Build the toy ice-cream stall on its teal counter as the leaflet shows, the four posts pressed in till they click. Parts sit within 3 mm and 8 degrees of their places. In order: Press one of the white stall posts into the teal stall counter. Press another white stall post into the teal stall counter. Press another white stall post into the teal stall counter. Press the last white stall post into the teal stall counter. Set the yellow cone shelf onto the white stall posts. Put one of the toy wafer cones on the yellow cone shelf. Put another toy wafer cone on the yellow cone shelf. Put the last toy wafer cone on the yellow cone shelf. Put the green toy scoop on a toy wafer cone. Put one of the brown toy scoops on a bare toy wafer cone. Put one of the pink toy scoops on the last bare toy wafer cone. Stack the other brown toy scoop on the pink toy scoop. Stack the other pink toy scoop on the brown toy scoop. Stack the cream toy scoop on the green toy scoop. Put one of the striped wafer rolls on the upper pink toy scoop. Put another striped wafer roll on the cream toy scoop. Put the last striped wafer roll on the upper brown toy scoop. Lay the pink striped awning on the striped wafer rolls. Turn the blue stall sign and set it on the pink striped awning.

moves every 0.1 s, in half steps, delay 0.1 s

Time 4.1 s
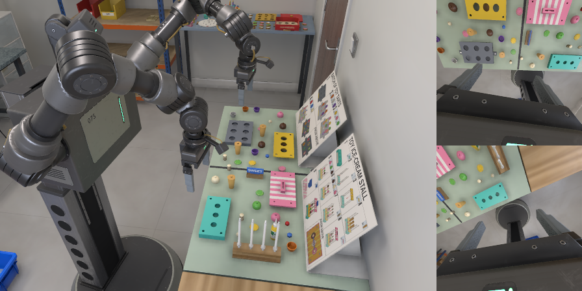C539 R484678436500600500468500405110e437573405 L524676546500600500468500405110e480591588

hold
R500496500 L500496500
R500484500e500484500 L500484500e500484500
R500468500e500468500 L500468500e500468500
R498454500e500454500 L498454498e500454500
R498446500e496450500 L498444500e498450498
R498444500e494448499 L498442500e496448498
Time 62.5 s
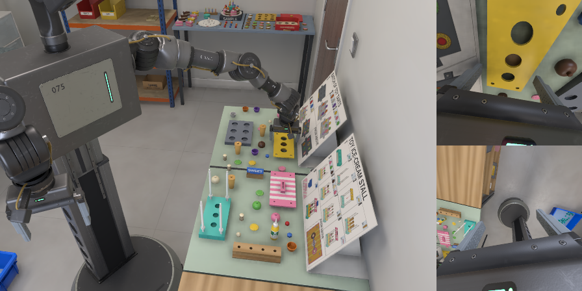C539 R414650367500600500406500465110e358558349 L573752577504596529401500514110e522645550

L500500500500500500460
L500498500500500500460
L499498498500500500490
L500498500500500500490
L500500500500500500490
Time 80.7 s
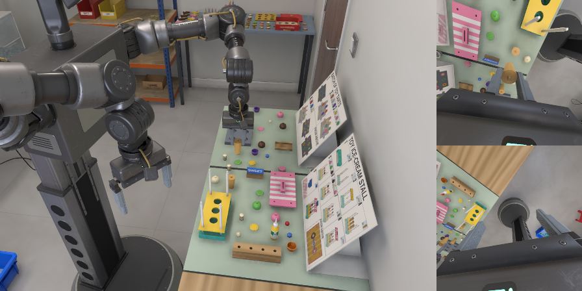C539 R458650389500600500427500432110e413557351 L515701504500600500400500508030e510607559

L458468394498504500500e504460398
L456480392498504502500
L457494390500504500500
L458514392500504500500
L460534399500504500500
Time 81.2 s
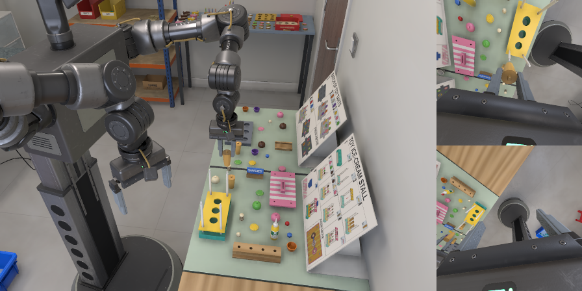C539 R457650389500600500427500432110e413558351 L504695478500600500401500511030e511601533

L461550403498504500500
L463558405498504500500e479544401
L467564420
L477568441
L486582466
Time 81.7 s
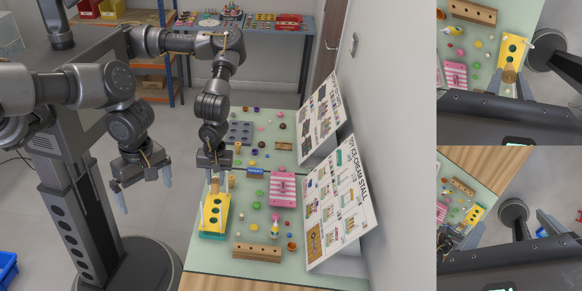C539 R458650389500600500427500432110e413558351 L495706455500600500401500514030e507610508

L495596487
L498596500
L502576502
L502548502
L500522500
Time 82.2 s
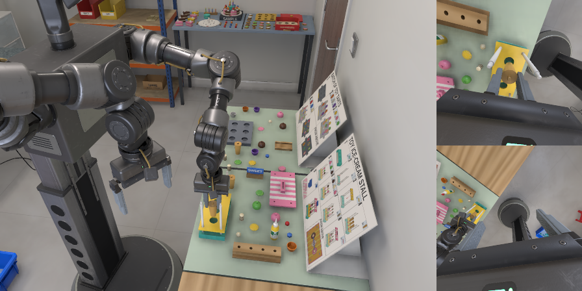C539 R458650389500600500427500432110e413558351 L493728450500600500401500514030e504627501

L498506500500502500500
hold
hold
hold
hold
L500514500
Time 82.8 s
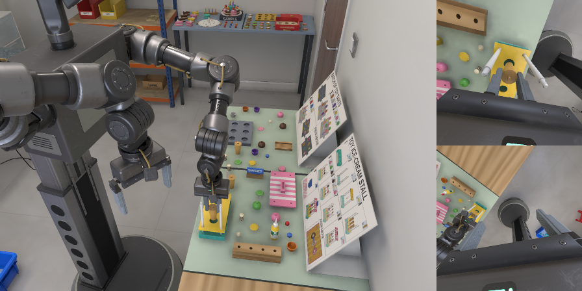C539 R458650389500600500427500432110e413558351 L493730450500600500401500515030e503629501

L500528500
L500542500
L500544500
L500534500
L500522500
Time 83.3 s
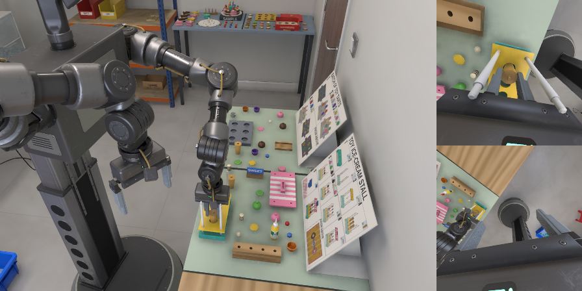C539 R458650389500600500427500432110e413558351 L493738450500600500401500515030e502634500

L500514500
L498514502
L500512502
L500512500
hold
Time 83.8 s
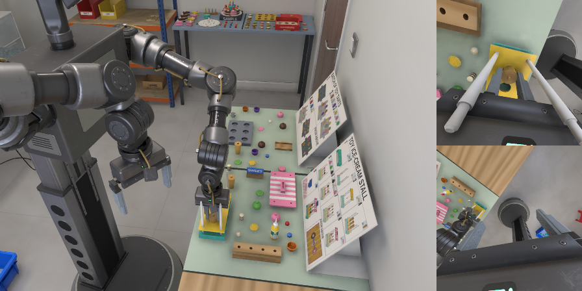C539 R458650389500600500427500432110e413558351 L493742450500600500401500515030e501638500

hold
L500502500
hold
hold
L500502500500500500514
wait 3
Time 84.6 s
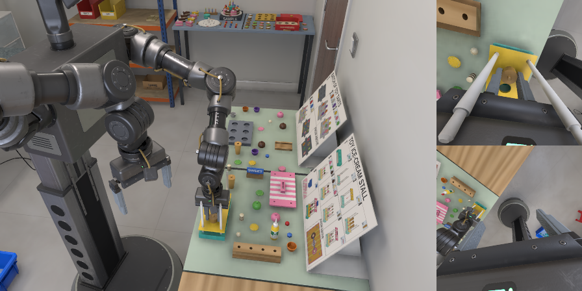C539 R458650389500600500427500432110e413558351 L493743450500600500401500515038e501638500

hold
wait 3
L500486500
L500464500
L500432500
L500404502
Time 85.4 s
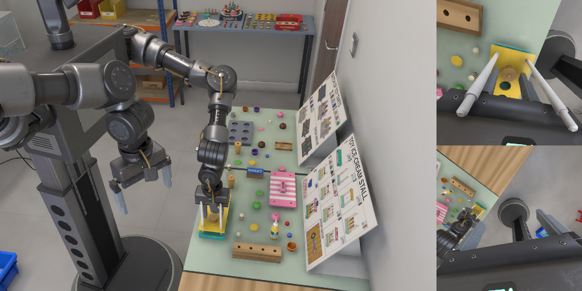C539 R458650389500600500427500432110e413558351 L493738450500600500401500515044e501637500

L500386500e518418514
L500382502e515412512
L503396510e514422516
L505420523e515440528
L510450550e518462550
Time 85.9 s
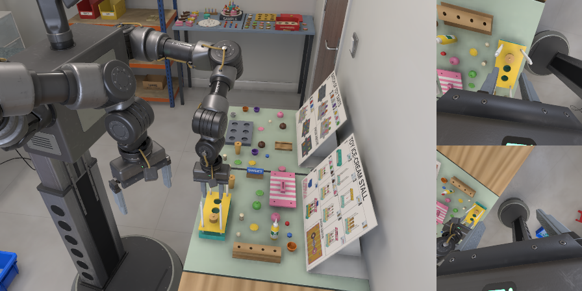C539 R458650389500600500427500432110e413557351 L493713451501600499401501515044e505618504

L519470581e525470577
L524484608
L528486618
L526496622
L526502620
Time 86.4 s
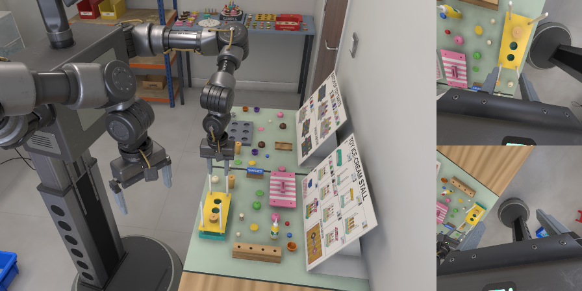C539 R458650389500600500427500432110e413557351 L498706473500600499401500515044e511611524

L524514618
L525528616e495512608
L527538616e489516607
L527540616
L525538612
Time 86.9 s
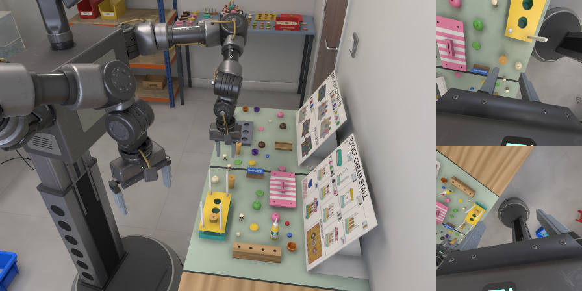C539 R457650389500600500427500432110e413558351 L505712502500600500401500515044e512613552

L525540614
L525542612
L525540614e463514590
L525540614
L527538612
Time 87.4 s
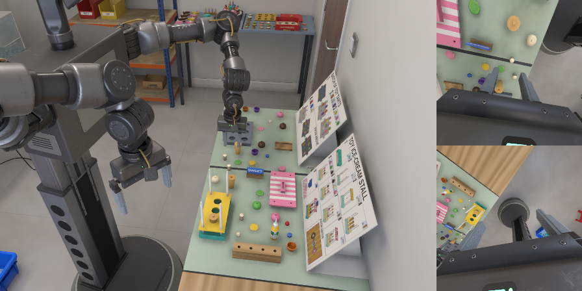C539 R458650389500600500427500432110e412558351 L511722530500600500401500515044e505618578

L525542612
L524542608
L519542591e462530552
L513540562
L506532533
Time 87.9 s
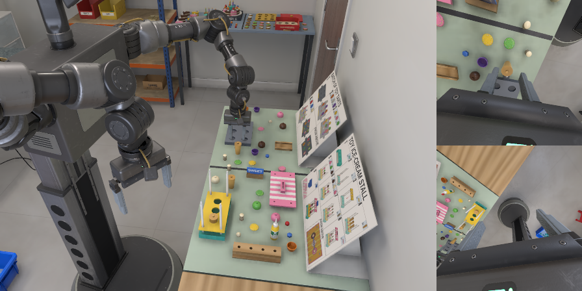C539 R458650389500600500427500432110e413558351 L517732555500600500401500515044e494623595

L503516510
hold
hold
hold
L500520500500500500504
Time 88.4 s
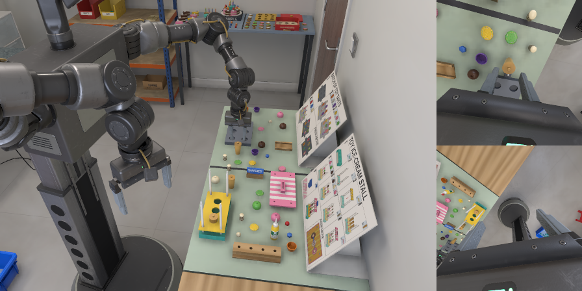C539 R458650389500600500427500432110e413558351 L518735557500600500401500515044e493626597

L502540498
L502552498
L502546498
L500530500
hold
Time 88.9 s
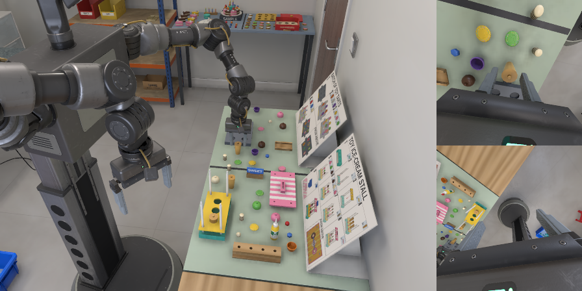C539 R458650389500600500427500432110e413558351 L518744557500600500401500515048e494631594

hold
hold
hold
L500500500500500500460
L500500500500500500460
L500500500500500500460
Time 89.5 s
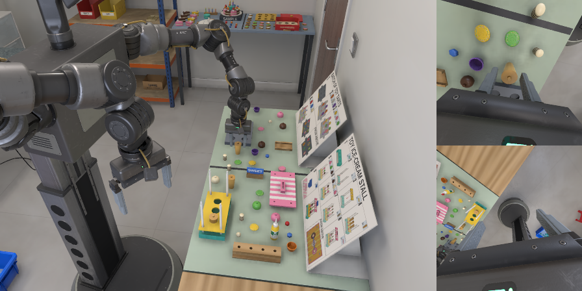C539 R458650389500600500427500432110e413558351 L518745557500600500401500515048e494632594

L498500500500500500460
L498500500500500500469
hold
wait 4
L500488498
L500468498
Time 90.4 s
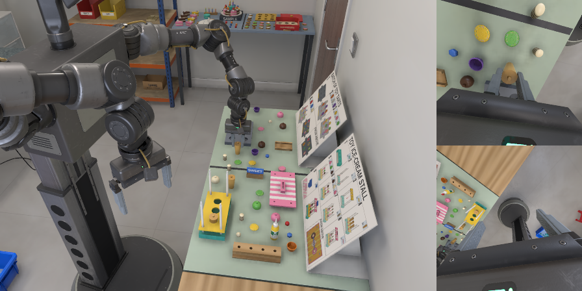C539 R458650389500600500427500432110e413558351 L518745557500600500401500515030e494632594

L498448486
L492438465502502500500
L485434438502504500500e521466478
L482436417500504500500e531466461
L477438407500504500500e534470454
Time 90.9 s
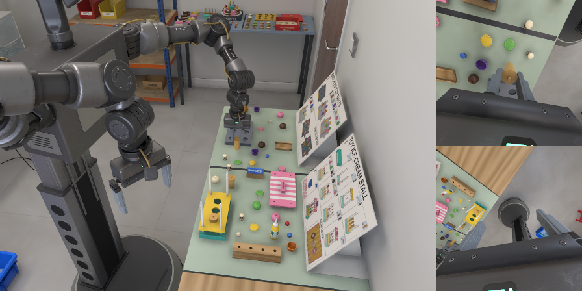C539 R457650389500600500427500432110e413558351 L517733551501600500401501516030e495626594

L476438400
L477438403500504502500
L477440403500504502500
L477440403500504502500
Re500500500 L477440403500504500500e534462415
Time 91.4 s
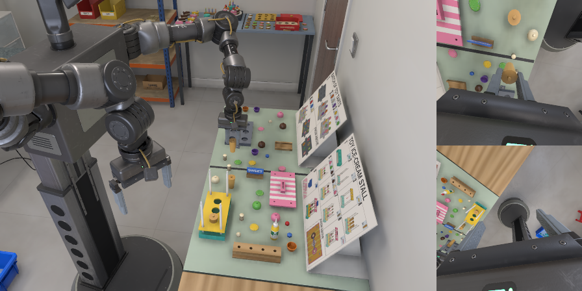C539 R458650389500600500427500432110e413558351 L511718527500600500402500519030e504619580

L477440403500504500500
L475438402500504500500
L475438402500504502500e519450404
L475438402500504500500e514434399
L476446400500504500500e508442396
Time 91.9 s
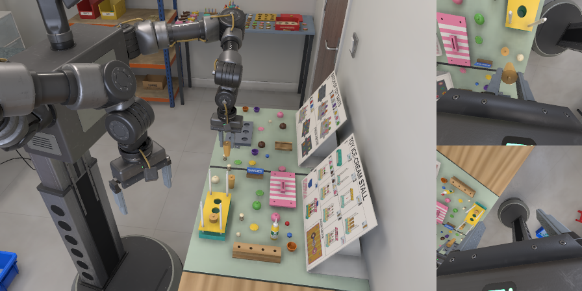C539 R458650389500600500427500432110e413558351 L505703504500600500402500522030e510609558

L474460396500504500500e504466396
L476480396500504502500e500488395
L477500403e497498403
L481528419498504500500e496522415
L486556434
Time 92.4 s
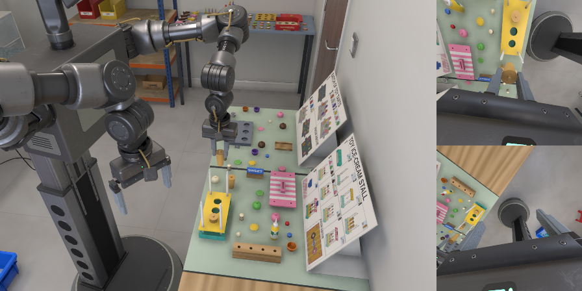C539 R457650389500600500427500432110e413558351 L499695479500600501403500525030e511601533

L488580446
L488596452500502500500
L489604456
L491606461
L493596473
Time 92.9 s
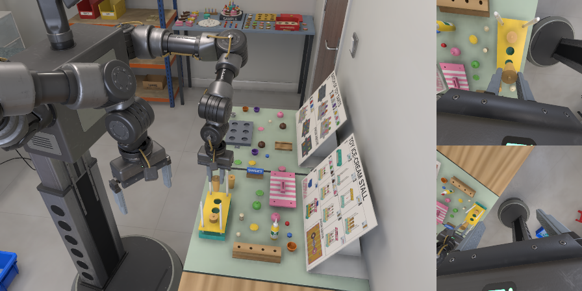C539 R458650389500600500427500432110e413558351 L495714465500600500404499527030e510617516

L495574487
L498548498
L500522502
hold
hold
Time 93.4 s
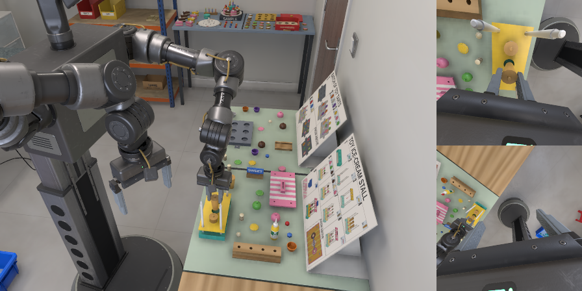C539 R458650389500600500427500432110e413558351 L494730461500600500404500527030e507629511

L500498500500502500500
hold
hold
L500516500
L500530500500500498500
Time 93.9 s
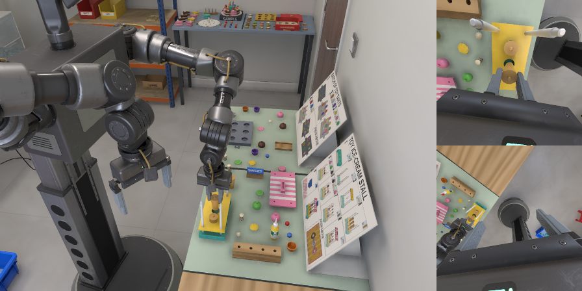C539 R458650389500600500427500432110e413558351 L494730461500600500404500528030e507629512

L500544500
L500544498
L500534500
L500522500
L500514500
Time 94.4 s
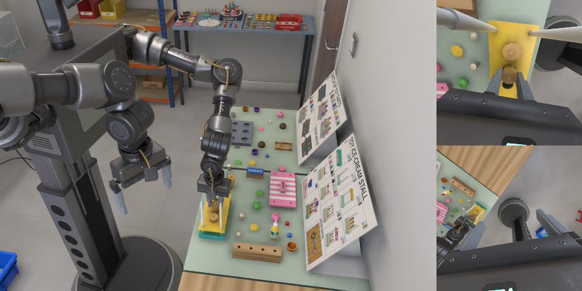C539 R458650389500600500427500432110e413558351 L494739461501600500404501528030e505636510

L500514500
L500512500
L500512500
hold
hold
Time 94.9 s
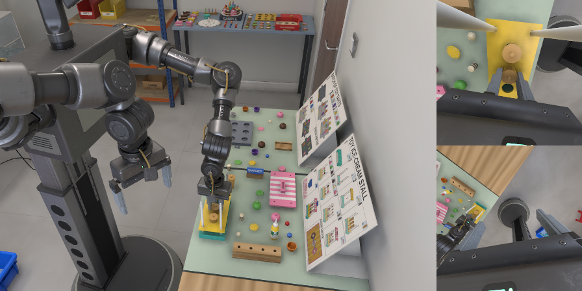C539 R458650389500600500427500432110e413558351 L495742461501600500404501528030e505638510

hold
L500502500500500500514
hold
hold
hold
hold
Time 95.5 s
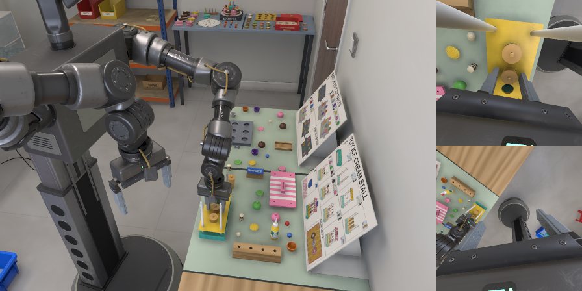C539 R458650389500600500427500432110e413558351 L495743461501600500404501528044e505639510

hold
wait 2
L500488502
L500466502
L502436504
L505410513500498500500
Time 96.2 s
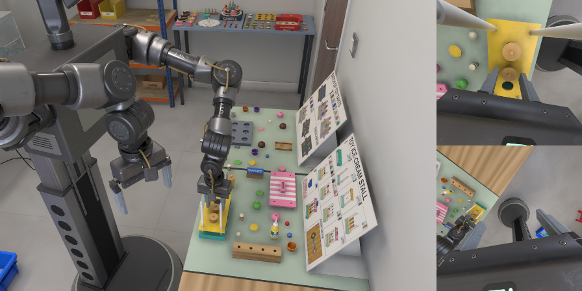C539 R458650389500600500427500432110e413558351 L495739461501600500404501528044e505637511

L509396527500496500500e524420539
L513392540500496502500e523414547
L516398548500496502500
L518404550500496502500
L521426561502494500500
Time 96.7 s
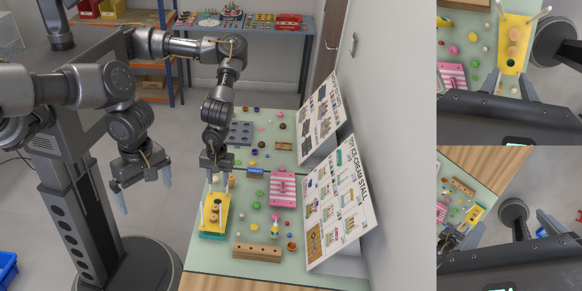C539 R458650389500600500427500432110e412558351 L497714469501600499403501525044e510619520

L526456572502494500500
L527494582502492502500
L529526582500492502500
L527554578e502530571
L524578571500494500500
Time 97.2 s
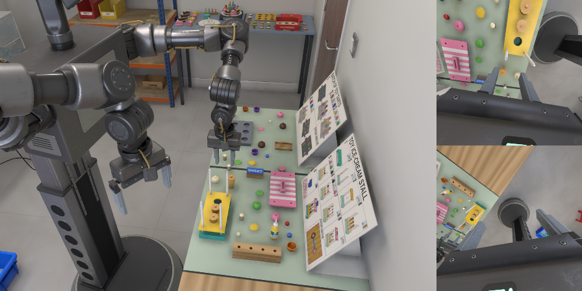C539 R458650389500600500427500432110e412558351 L504710487500600500402500520044e512613539

L523590563500494500500
L521598561500494500500
L518586548500496500500
L512570534
L506544517
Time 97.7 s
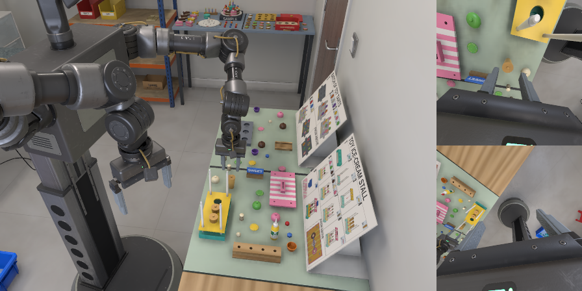C539 R458650389500600500427500432110e413558351 L509731501500600500401500516044e511627552

L502520504
hold
hold
hold
L500520500500498500504e501506490
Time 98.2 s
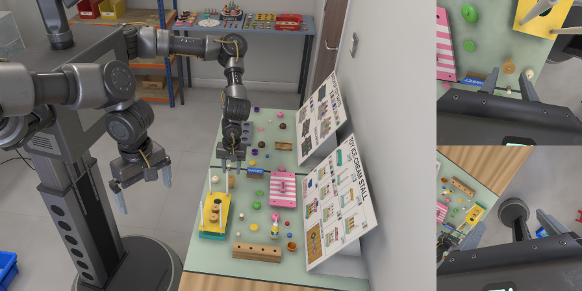C539 R458650389500600500427500432110e413558351 L510735503500600500401500516044e510631553

L502540500e498524486
L500552500e495534487
L500546498
L500530500
hold
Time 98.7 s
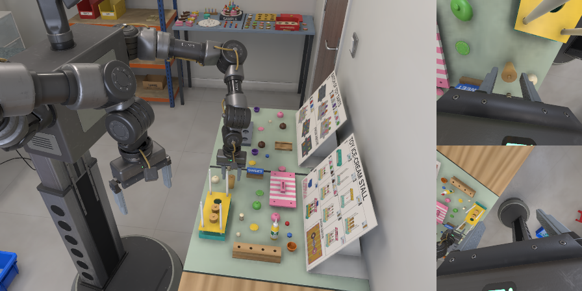C539 R458650389500600500427500432110e413558351 L510745502500600500401500515048e510636550

L500500500
hold
hold
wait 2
L500500502500500500460
L500500502500500500460
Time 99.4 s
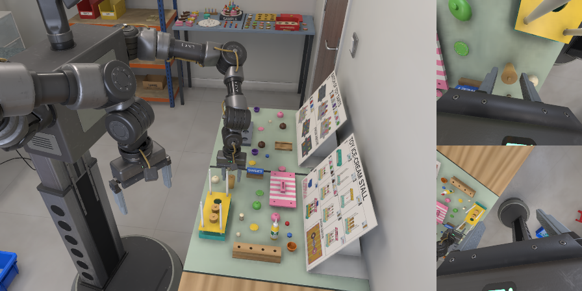C539 R458650389500600500427500432110e413558351 L510745502500600500401500515048e510637550

L500500500500500500460
L500500500500500500463
hold
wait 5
L500488500
L498468498
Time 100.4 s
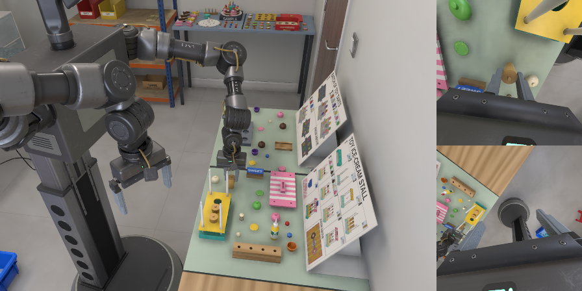C539 R458650389500600500427500432110e413558351 L510745503500600500401500515030e510637550

L497438492
L492412483
L489396475e511428489
L486392468
L484390464
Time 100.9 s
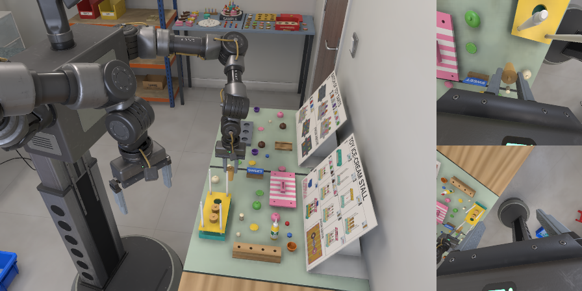C539 R458650389500600500427500432110e413558351 L509729500500600500401500515030e511627551

L484390464
L484392464
L484396464e498420470
L481414457e495414457
L476442447e493434439
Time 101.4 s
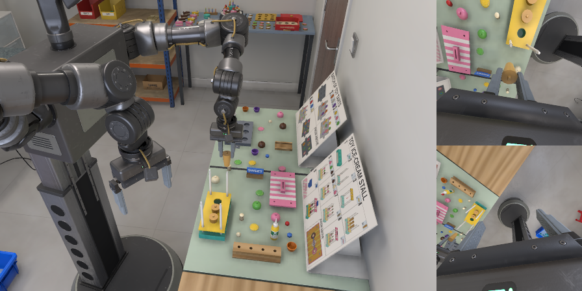C539 R458650389500600500427500432110e413558351 L505703491500600500401500515030e512608546

L472472434e495468427
L467496424e495496419
L470522430
L478548449
L487574472
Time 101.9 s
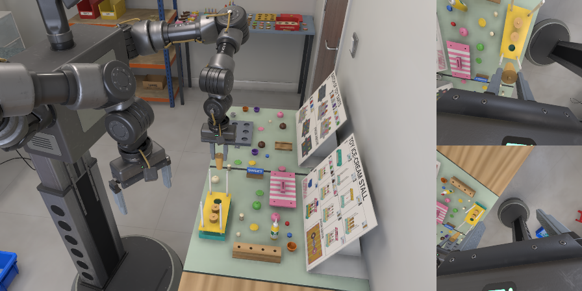C539 R458650389500600500427500432110e413558351 L498696476500600500401500515030e511601529

L495596489
L500608500
L500612502
L500600502
L498576500
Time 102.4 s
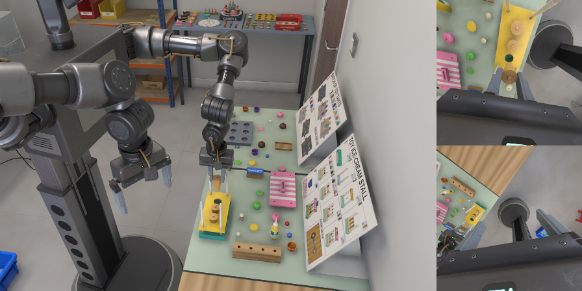C539 R458650389500600500427500432110e413558351 L496716472499600500401499515030e511619522

L500546502
L500520500
hold
hold
hold
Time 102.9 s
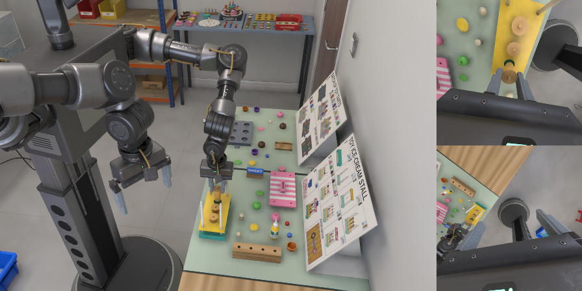C539 R458650389500600500427500432110e413558351 L496730472500600500401500515030e510628521

L500516500500500498500
L500530500
L498544502
L500544500
L498536500
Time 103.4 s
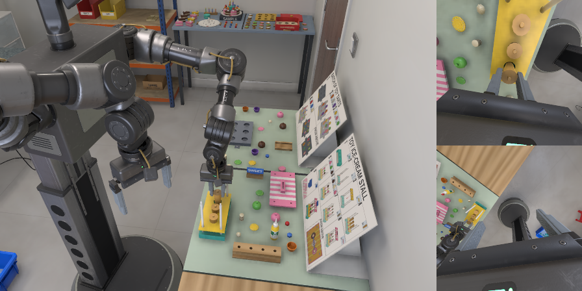C539 R458650389500600500427500432110e413558351 L496735472501600500401501515030e509632521

L500522500
L500514500
L500512500
L500512500
L500512500
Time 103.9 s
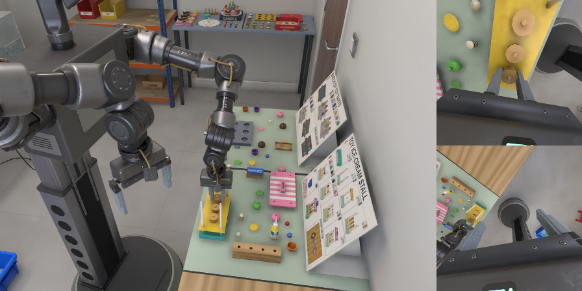C539 R458650389500600500427500432110e413558351 L496742472501600500401501515030e508636520

L500508500
L500504500
hold
hold
hold
L500500500
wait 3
L500500500500500500514
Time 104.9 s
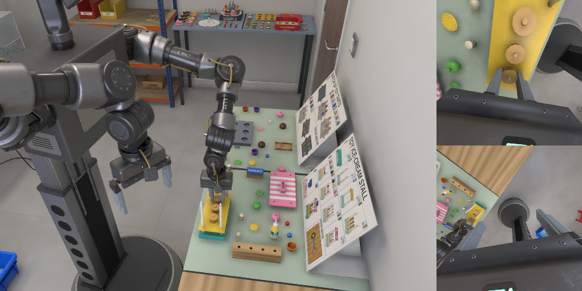C539 R458650389500600500427500432110e413558351 L496743472501600500401501515030e508637520

hold
hold
hold
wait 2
L500492500
L500472502
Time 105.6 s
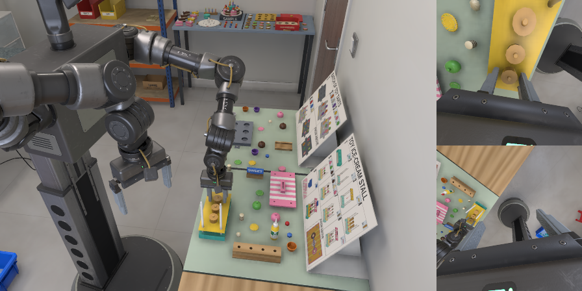C539 R458650389500600500427500432110e413558351 L496743472501600500401501515044e508638520

L500444500
L500414500
L500392500
L502382500e511412509
L508386501e509410511
